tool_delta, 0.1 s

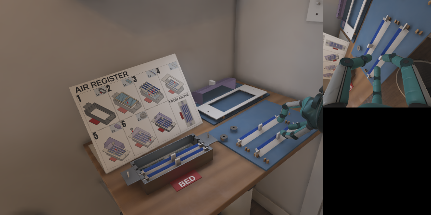R 343 447 589, -39 73 56, 42 68 -60, 30, tips 0 -23 153, 20 12 152, -20 12 153. Base. Camera 525, -6 49 87, 99 12 0

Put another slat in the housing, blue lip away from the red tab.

R498504513500500500499t500500500i500500500m500500500 B500500500
